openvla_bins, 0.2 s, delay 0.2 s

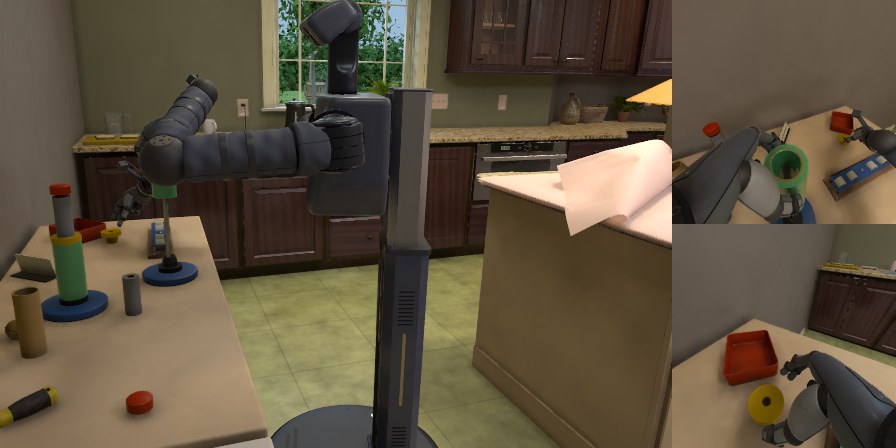R -708 -16 1745, -48 88 -1, -48 -25 84, 73, tips 15 3 125, 24 90 126, 7 91 125, -10 40 66, -22 39 59. L -447 -176 1375, -15 68 72, 97 -4 25, 54, tips 15 -12 124, 23 -80 125, 6 -81 125, -11 -43 55, -22 -42 51. Base. Camera 546, 2 -96 -27

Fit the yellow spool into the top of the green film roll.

124 136 128 128 128 128 193 128 128 128 128 128 128 128 128 128 128 128 128 128 128 128 128 158 137 128 128 128 103 128 128 128 128 128 128 128 128 128 128 128 128 128 128 128 128 128 128
